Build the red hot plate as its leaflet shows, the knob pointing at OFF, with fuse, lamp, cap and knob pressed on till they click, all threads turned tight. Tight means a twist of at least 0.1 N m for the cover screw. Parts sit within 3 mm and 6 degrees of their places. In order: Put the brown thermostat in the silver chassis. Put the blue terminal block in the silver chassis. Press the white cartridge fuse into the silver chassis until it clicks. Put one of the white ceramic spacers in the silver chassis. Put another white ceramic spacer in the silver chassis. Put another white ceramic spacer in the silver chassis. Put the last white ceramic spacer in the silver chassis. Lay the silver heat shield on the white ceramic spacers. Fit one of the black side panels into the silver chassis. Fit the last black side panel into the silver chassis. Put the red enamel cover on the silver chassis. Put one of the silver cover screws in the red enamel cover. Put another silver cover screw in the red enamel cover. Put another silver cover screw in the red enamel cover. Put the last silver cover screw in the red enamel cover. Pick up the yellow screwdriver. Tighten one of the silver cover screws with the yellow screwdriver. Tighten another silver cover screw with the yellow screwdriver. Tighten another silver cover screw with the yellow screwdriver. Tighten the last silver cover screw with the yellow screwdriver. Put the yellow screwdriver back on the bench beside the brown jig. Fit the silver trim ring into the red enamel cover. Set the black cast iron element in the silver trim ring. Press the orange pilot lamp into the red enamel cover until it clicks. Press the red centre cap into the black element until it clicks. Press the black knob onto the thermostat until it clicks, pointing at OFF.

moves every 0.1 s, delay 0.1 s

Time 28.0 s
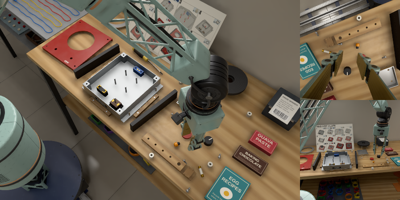C557 R537708348499600502470498595046e446550362

R525514456498507498500
R518526469497505498500
R509529484
R503524495498501498500
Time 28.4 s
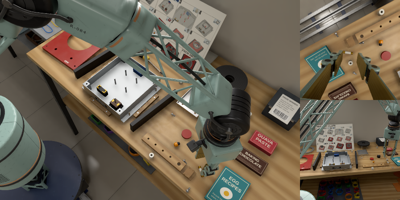C557 R547715330498600502479498598046e454560351

R500513500
hold
R500500501
hold
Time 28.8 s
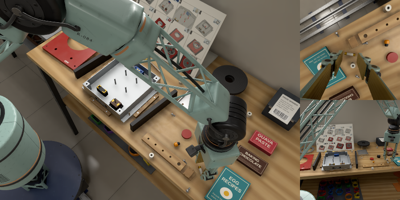C557 R547720330500600500480500598046e457562350

R500502501
R500508500
R501514499
R501516499
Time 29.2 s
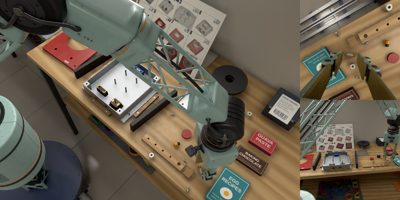C557 R547722330500600500480500598046e457563350

R500512500
hold
R500502500
hold
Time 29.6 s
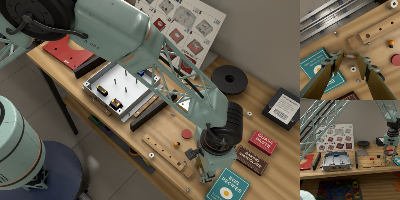C557 R547727330500600500480500598046e459565350

hold
R500500500500500500483
hold
hold
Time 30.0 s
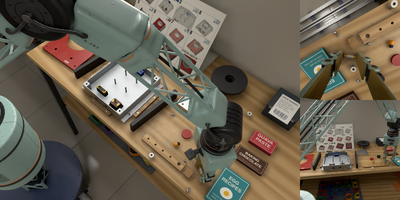C557 R547727330500600500480500598041e459565350

hold
hold
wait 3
R499486502
R498474506
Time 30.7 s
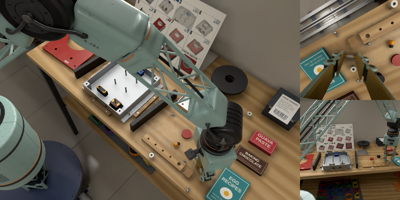C557 R547727330500600500480500598037e459565350

R491471524
R487483542
R486500545
R489515534
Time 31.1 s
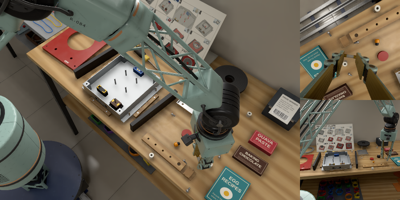C557 R544717340501600500480500598037e453557356

R494522517
R498519505
R500514500
R500510499
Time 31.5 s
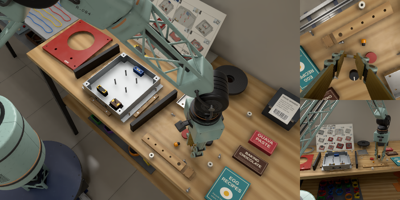C557 R541723349500600499480501598037e455559361

R500505500
hold
hold
hold
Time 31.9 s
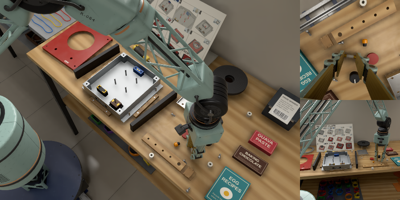C557 R541727349500600500480500598037e457560361

R500500500500500500510
R500500500500500500509
hold
hold
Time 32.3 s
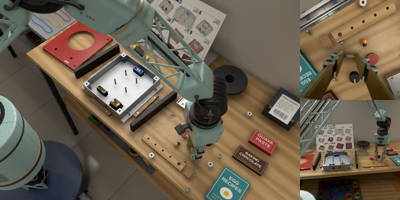C557 R541727349500600500480500598040e457560361

R500499500
R500492500
R500485500
R499487500
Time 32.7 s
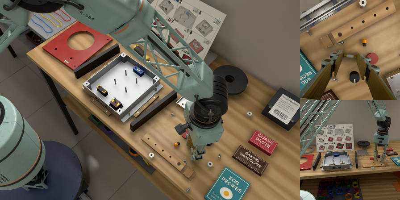C557 R541726349500600500480500598046e456560361

hold
hold
hold
hold
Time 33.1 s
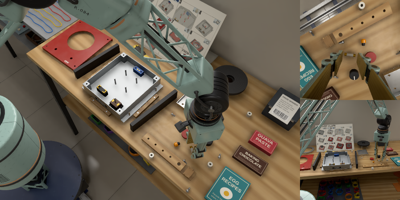C557 R541722349500600500480500598046e454558361

R501489500500504501476
R500480500499509503500
R499484500499520506500
R500496500500531509500
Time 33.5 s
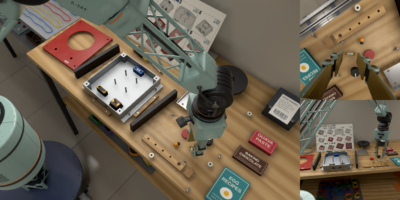C557 R541716349498600500490500599038e453557361

R501502499502537511500
R500501500503539512500
R499501500505539511500
R499501501506539510500
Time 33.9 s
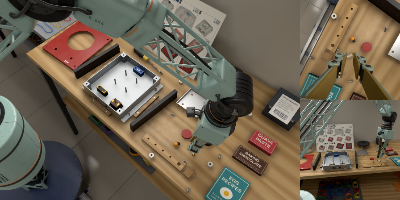C557 R541716349484598508544500590022e459563359

R499501500508540509500
R501501501510539507500
R500500499510537506500
R500501500510534504500
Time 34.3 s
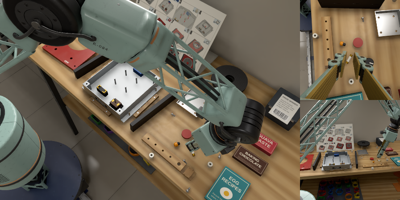C557 R541716350483594528587501550022e462568349

R500507500508524502500
R500510499505513500500
R500509500503506500500
hold
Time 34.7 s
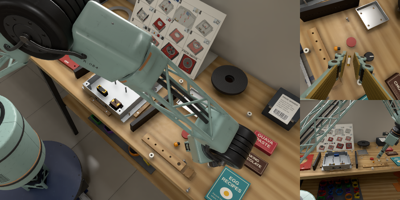C557 R541719350490591540598500522022e460568342

hold
hold
R500508500
R500515500
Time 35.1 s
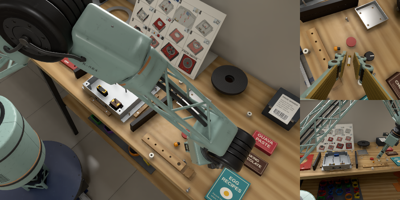C557 R541720349491591542598500520022e460569341

R501517500
R500511499
R500506499
hold
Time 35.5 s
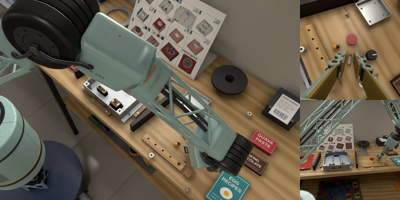C557 R541726349491590542598500520022e463572340

hold
hold
R500500500500500500478
hold
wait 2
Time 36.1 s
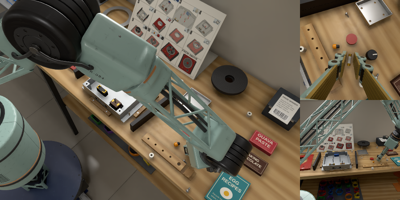C557 R541726349491590542598500520022e463572340

hold
hold
hold
hold
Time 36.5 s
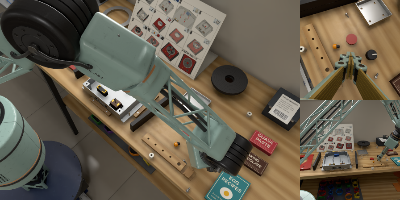C557 R541725349491590542598500520000e463572340

hold
hold
R500502501500500500516
hold
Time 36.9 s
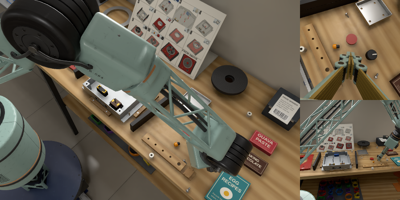C557 R541725349491591542598500520000e463572340

hold
hold
hold
hold
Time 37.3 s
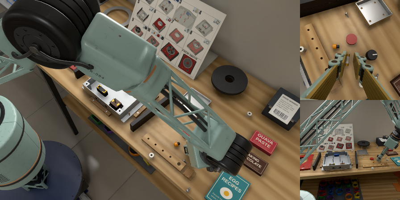C557 R541726349491591542598500520022e463572340

R500496500
R499489500
R500485499
R500486499
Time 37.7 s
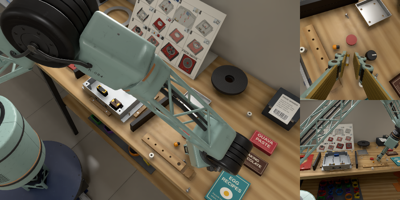C557 R541725349491590542598500520022e462571340

R500490500
hold
hold
hold
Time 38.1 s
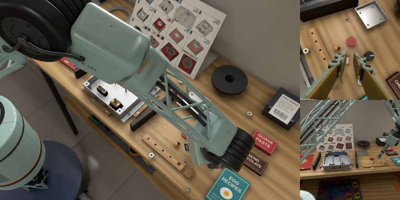C557 R541719349492591541598500520022e460569341

hold
R498507499500495500500
R496514499500491500500
R497516499500493500500
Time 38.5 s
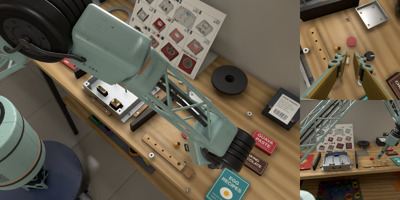C557 R540720349490591541597500523022e461570341

R499512499
R500507499
R500503500
hold
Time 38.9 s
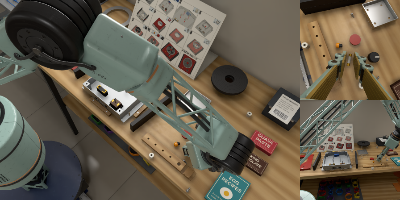C557 R540726349488590541596500529022e464573340

hold
R500500500500500500478
hold
hold
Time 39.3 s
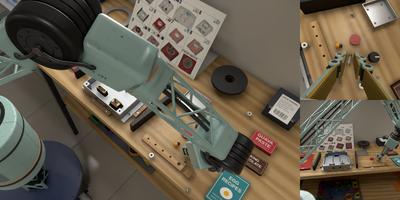C557 R540726349488591541596500529022e464573340

hold
hold
hold
hold
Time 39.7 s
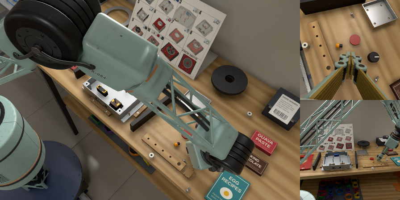C557 R540725349488591541596500529000e463573340

hold
R500502501500500500516
hold
hold
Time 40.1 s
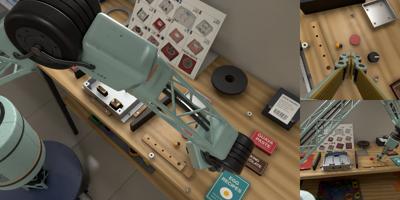C557 R540725349488591541596500529000e463573340

hold
hold
hold
R500496499
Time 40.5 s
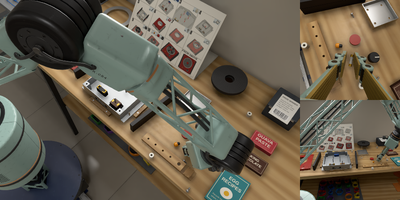C557 R540726349488591541596500529022e464573340

R500489500
R500485500
R500485500
R500490500
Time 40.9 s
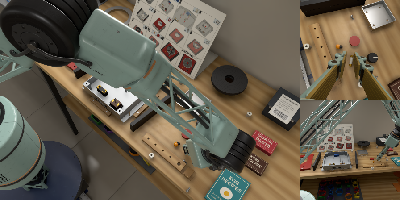C557 R540723349488591541596500529022e462571341

hold
hold
hold
hold
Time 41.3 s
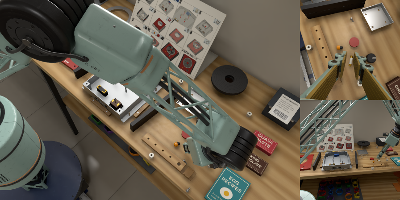C557 R540720349488591540596500529022e461570341

R503509501500504500500
R506517502500506500500
R505519501500504500500
R501513500
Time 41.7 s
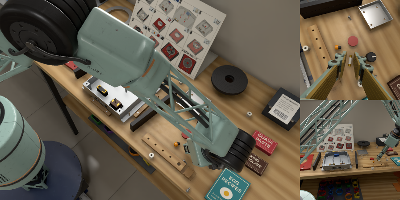C557 R541723349490591541597500525022e462571341

R500507500
hold
hold
hold
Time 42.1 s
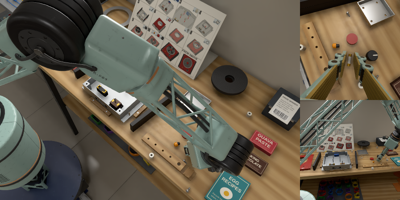C557 R541727350490591541597500524022e464573340

R500500500500500500478
hold
hold
hold
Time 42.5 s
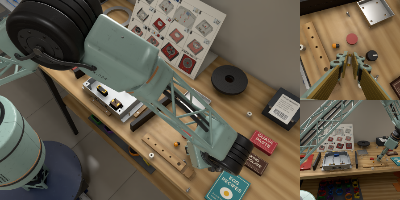C557 R541727349490591541597500524009e464573340

hold
hold
R500487500
R498472501
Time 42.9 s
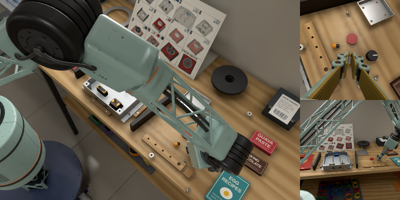C557 R541727349490591541597500524008e464573340

R491458506499499500500
R482454513500497501500
R466464524500493501500
R455480532500490501500
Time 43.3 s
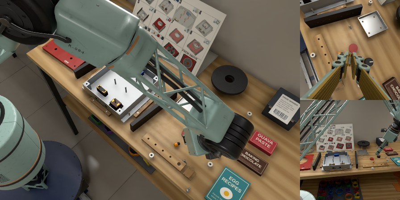C557 R536709353490591540597499526008e455562344

R449492538500489502500
R447496537500489503500
R447498538501489503500
R447498538501489503500
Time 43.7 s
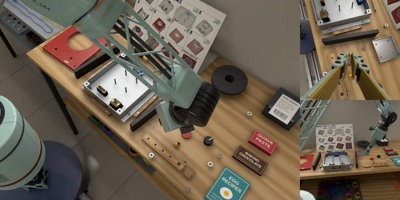C557 R514705370485591538592499540008e443549354

R446498538501489502500
R447498538501489502500
R447498538501489502500
R447499538500489503500
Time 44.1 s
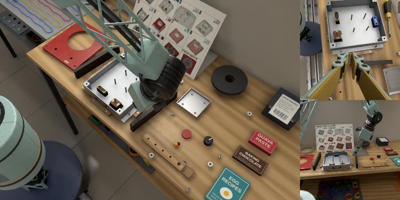C557 R494704384480591536585498552008e432539364

R446499538500489503500
R446499539501489502500
R447499538501490502500
R450501536501490502500
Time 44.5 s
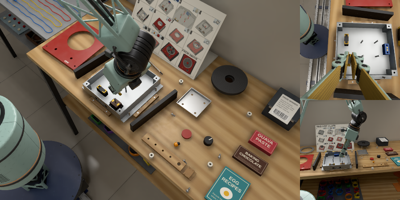C557 R471704401474591531576500565008e422532376

R459512529502492502500
R471524520502494502500
R485527510
R495523504
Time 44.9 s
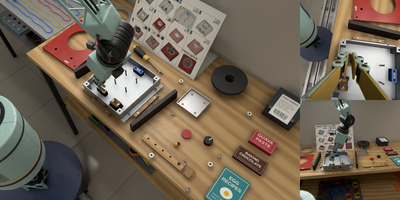C557 R453709414470591528568500573008e418530384

R499513500
R500505500
hold
hold
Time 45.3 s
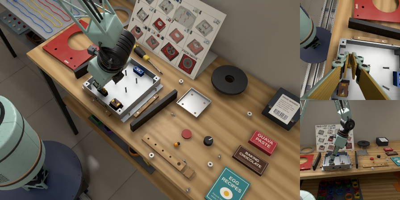C557 R452715415469590529568500574008e424534385

R500503500
R501506500
R501508500
R500507500
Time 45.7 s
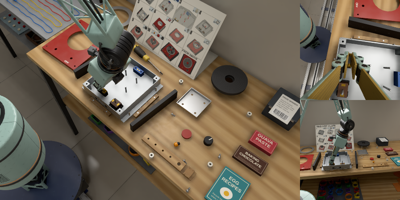C557 R452717415469591529567500574008e425535385

hold
R500503500
hold
hold
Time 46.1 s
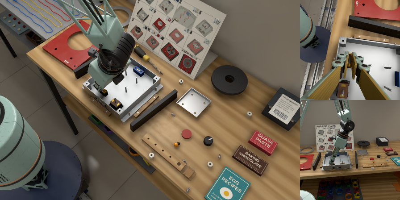C557 R452718415469591529567500574008e427535385

R500504500
R500506500
R500506500
hold
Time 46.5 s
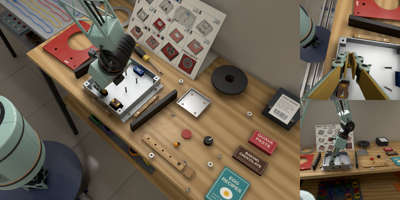C557 R452719415469591529567500574008e427536385

hold
R500503501500500500510
R500501501500500500508
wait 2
R500500500
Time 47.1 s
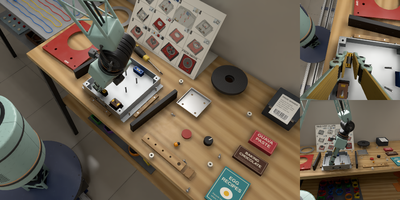C557 R452719415469591529567500574017e427536385

R500498500
R500494500
R499490500
R500493500
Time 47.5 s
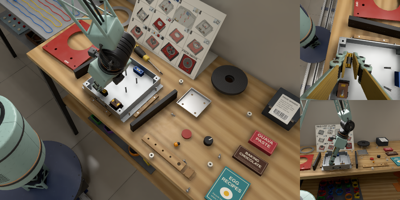C557 R452717415469591529568500574017e426535385

R500498500
hold
hold
R502488500499499500513
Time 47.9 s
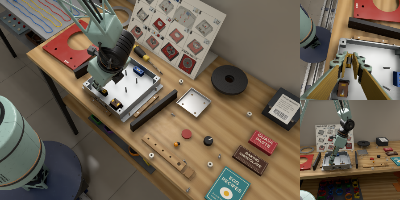C557 R452716415469591529568500574017e425534385

R507477501499498499500
R524477505498491497500
R544487508496484496500
R557494511495480494500
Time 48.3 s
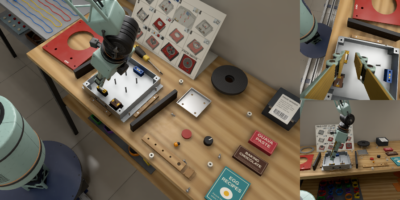C557 R459708416470592524560499580030e419531386

R560499511495478492500
R562502512496478491500
R563502512497478490500
R562501511498478489500
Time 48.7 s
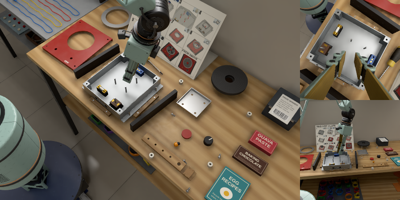C557 R482707420473596510535501594030e428538395

R562501512499478488500
R563501513500478488500
R562501512500478488500
R561504512501479488500
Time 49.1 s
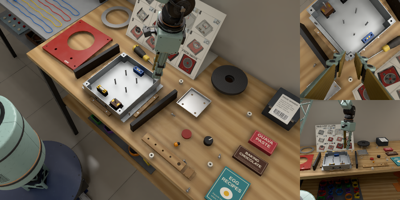C557 R513707425485599500498500600030e437545402

R557508511502480488500
R543519508502485490500
R526530505501491493500
R513531503501495495500
